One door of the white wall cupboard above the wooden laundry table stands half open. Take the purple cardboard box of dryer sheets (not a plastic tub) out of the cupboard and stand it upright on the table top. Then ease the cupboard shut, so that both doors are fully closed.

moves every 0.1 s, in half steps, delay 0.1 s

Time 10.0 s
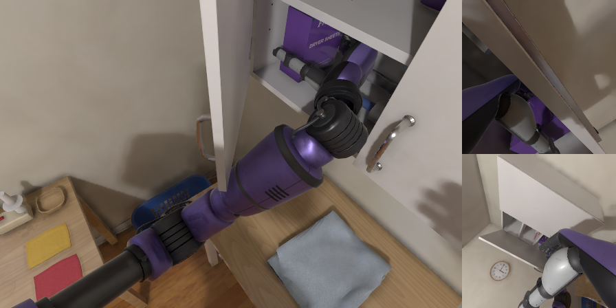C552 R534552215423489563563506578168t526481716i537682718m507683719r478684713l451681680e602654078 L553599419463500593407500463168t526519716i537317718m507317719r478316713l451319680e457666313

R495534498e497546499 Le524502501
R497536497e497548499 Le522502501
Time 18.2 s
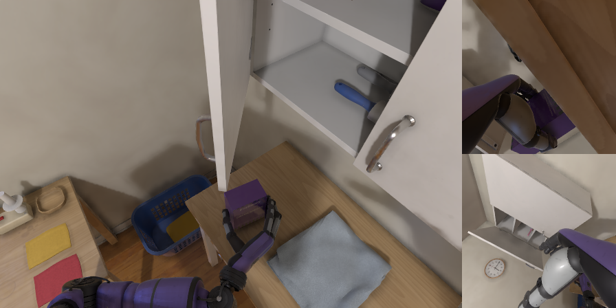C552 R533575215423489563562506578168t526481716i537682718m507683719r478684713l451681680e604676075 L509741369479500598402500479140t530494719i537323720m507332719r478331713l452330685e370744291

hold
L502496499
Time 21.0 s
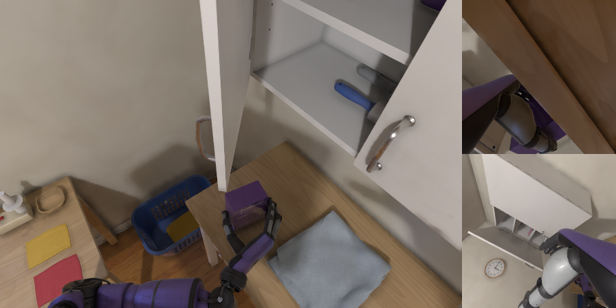C552 R533576215423489563562506578168t526481716i537682718m507683719r478684713l451681680e604676075 L509744369479500598402500479148t528499718i537321719m507328720r479327713l452329685e370745290

Lt499512499r499496500
L501496493
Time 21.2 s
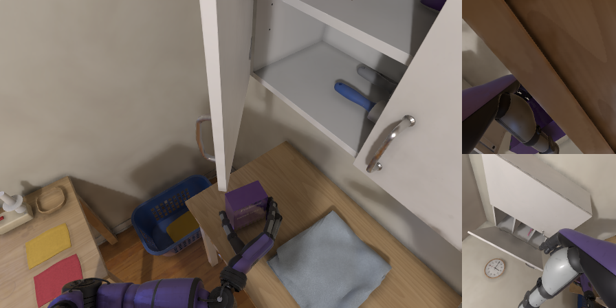C552 R533576215423489563563506578168t526481716i537682718m507683719r478684713l451681680e604676075 L509744369479500598402500479163t527510718i537318718m507323720r479321713l452322681e370745290

L506494482l499500500
L511492469i500501501l499501501
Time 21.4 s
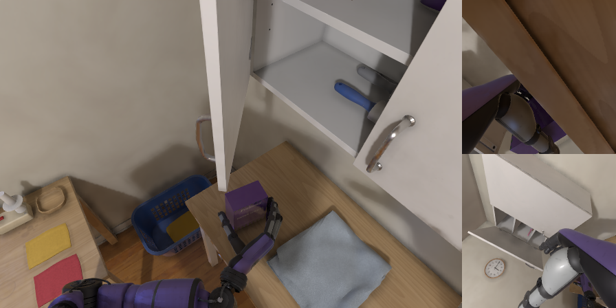C552 R533576215423489563562506578168t526481716i537682718m507683719r478684713l451681680e604676075 L509744368479500598402500479167t527513718i537318718m507322720r478321713l452321681e370745290

L517490458i500503501l500501501
L524486449i500504501
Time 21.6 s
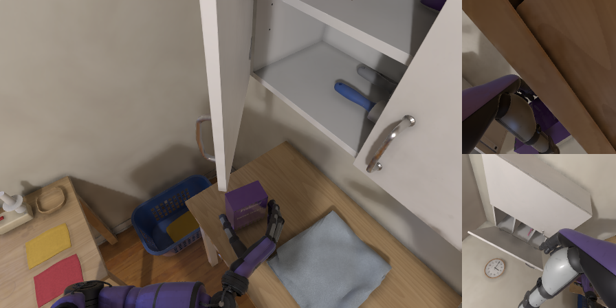C552 R533576215423489563562506578168t526481716i537682718m507683719r478684713l451681680e604676075 L511743364479500598402500479167t527514718i537318718m507322720r478321713l451322681e371746289

L528482438t500501500
L532476428e563516473
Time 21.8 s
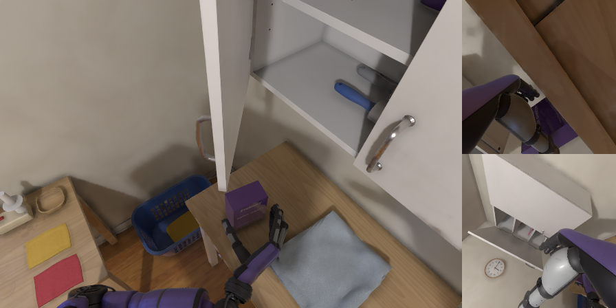C552 R533576215423489563562506578168t526481716i537682718m507683719r478684713l451681680e604676075 L514742359479500598402500479163t527514718i537325721m507322720r478321713l451322682e374748286

L538472416e569516468
L535452420495500498500e571516467
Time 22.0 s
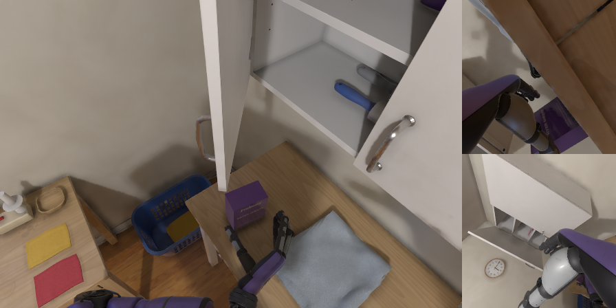C552 R533576215423489563562506578168t526481716i537682718m507683719r478684713l451681680e604676075 L517739350480500598402500480163t527515717i537328721m507322720r478321713l451322682e379749283

L526428434488502497500e568510475
L510408467478506494500e554498499
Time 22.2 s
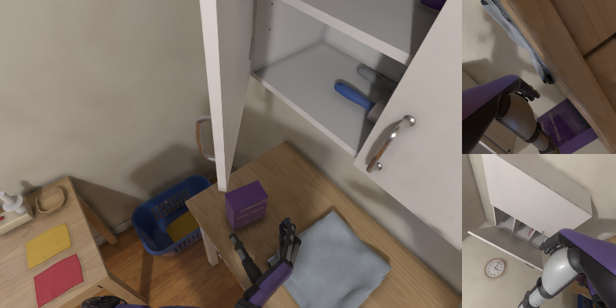C552 R534576215423489563562506578168t526481716i537682718m507683719r478684713l451681680e604676075 L521734341480502598402500480163t527515717i537328721m507322720r478321713l451322682e384751279

L489400505469510489500e534488523
L470398537466512486500e519480544
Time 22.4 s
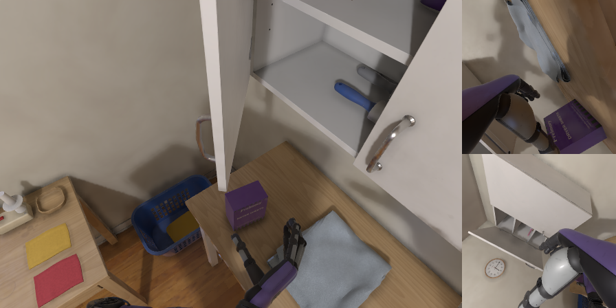C552 R534575215423489563562506578168t526481716i537682718m507683719r478684713l451681680e604676075 L522724339484512598401499483163t527514717i537328721m507322720r478321713l451322682e389752278

L459402552466512486500e507472558
L454404559469512483500e499466564
